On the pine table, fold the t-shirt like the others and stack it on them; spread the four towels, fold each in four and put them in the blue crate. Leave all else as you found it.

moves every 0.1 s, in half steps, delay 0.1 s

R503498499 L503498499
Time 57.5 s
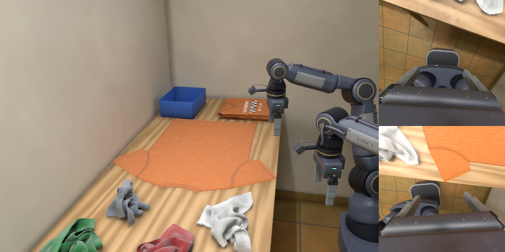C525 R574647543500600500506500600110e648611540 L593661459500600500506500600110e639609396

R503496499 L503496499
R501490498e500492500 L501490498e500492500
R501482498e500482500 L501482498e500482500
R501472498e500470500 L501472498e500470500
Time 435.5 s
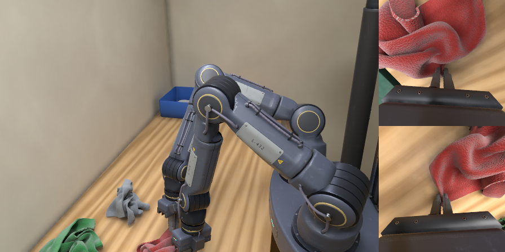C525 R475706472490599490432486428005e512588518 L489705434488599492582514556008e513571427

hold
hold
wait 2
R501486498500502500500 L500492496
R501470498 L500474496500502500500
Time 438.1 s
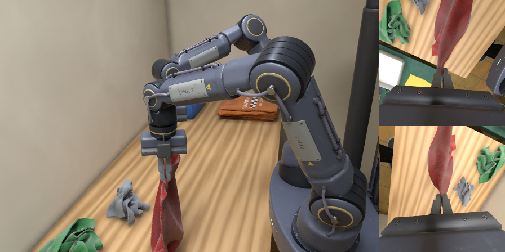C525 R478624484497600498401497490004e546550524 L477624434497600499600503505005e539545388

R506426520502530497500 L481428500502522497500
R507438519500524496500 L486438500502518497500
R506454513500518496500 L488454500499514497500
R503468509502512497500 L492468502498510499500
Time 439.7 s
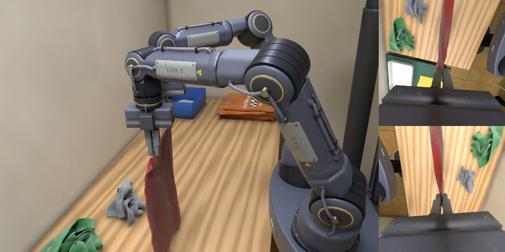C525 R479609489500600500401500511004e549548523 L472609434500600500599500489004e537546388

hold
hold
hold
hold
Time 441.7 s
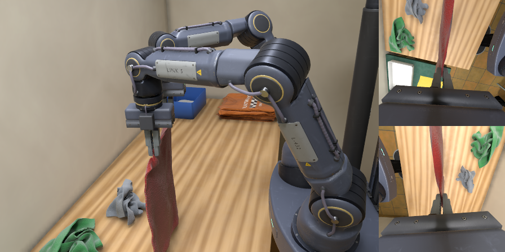C525 R479609489500600500401500511004e549548523 L472609434500600500599500489004e537546388

hold
hold
hold
hold
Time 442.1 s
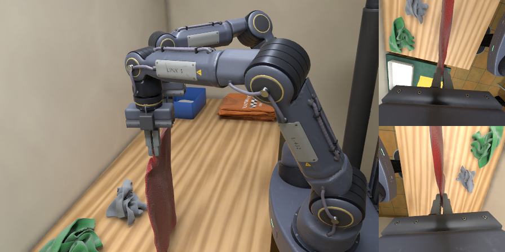C525 R479609489500600500401500511004e549548523 L472609434500600500599500489004e537546388

hold
hold
hold
hold
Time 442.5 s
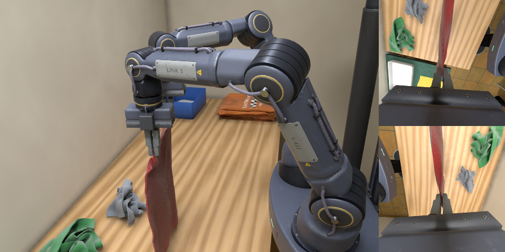C525 R479609489500600500401500511004e549548523 L472609434500600500599500489004e537546388

hold
hold
hold
hold
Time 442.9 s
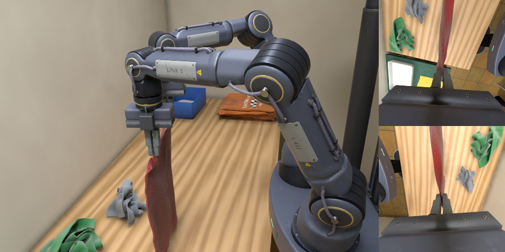C525 R479609489500600500401500511004e549548523 L472609434500600500599500489004e537546388

hold
hold
B500499500
B501495499
B502488499
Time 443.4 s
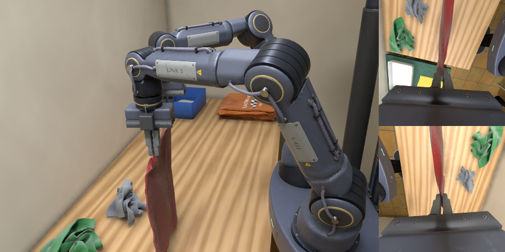C525 R479609489500600500401500511004e549548524 L472609434500600500599500489004e537546389

B503481498
B505474497
L502498504 B506467496
B507461496
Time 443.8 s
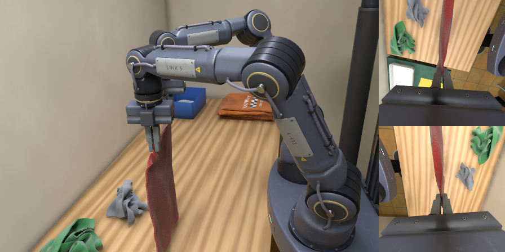C525 R478609498500600500401500512004e549548534 L472609443500600500599500488004e535546400

B507455495
B509449494
B510444494
B511440493
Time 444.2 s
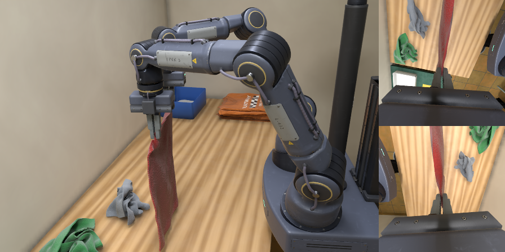C525 R478609519500600500401500513004e550548555 L471609465500600500599500486004e534546421

B511436493
B511433492
B512429492
B512428492
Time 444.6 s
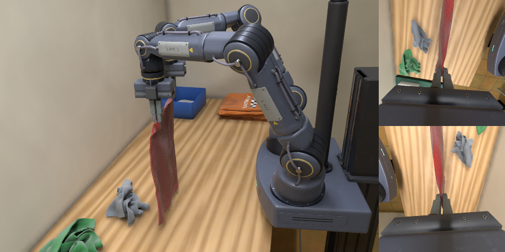C525 R478609549500600500401500515004e551548584 L470609495500600500599500484004e532546450

B513424491
B513423491
B513425491
B513423491
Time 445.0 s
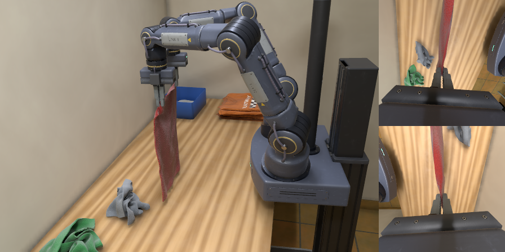C525 R480609588500600500402500518004e553548617 L469609534500600500598500482004e530546484

B512426492
B512426492
B512428492
B512431492
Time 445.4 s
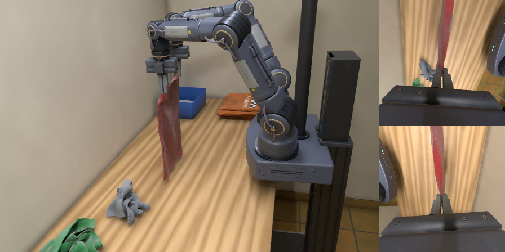C525 R482609621500600500402500521004e555548648 L470609567500600500598500479004e530546516

B512435492
B511439493
B509444494
B508449495
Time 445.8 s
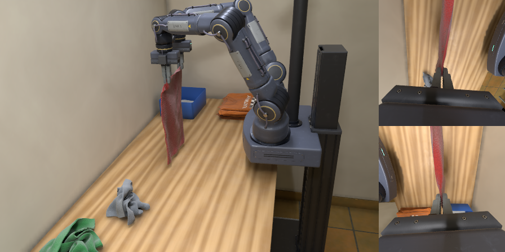C525 R483609647500600500403500522004e558548675 L471609593500600500597500477004e530546543

B508454494
B507461495
B506467496
R502498497 B505473497
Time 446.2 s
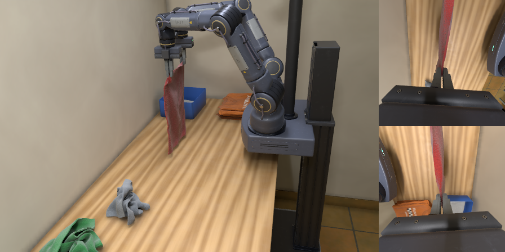C525 R485609667500600500403500524004e560548693 L472609613500600500597500476004e530546561

B504479498
B502487499
B501494499
hold
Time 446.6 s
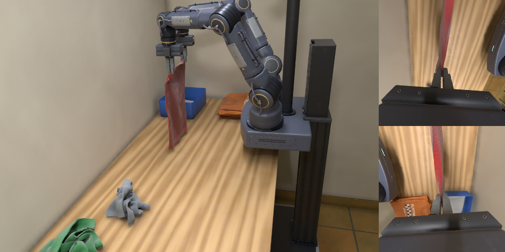C525 R486609675500600500403500524004e561548699 L473609622500600500597500476004e531546568

hold
hold
hold
hold
